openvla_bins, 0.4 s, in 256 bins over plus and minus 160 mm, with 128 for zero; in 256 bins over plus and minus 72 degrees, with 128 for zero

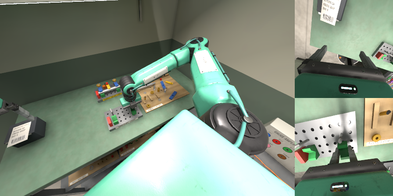R -92 78 624, 0 66 75, 88 -36 32, 28. L -511 108 365, 0 66 75, 77 -48 43, 110. Base. Head -40 48. Camera 1439, 0 -66 -75

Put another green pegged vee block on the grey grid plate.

128 136 136 128 128 128 1 128 128 128 128 128 128 255 128 128 128 128 128
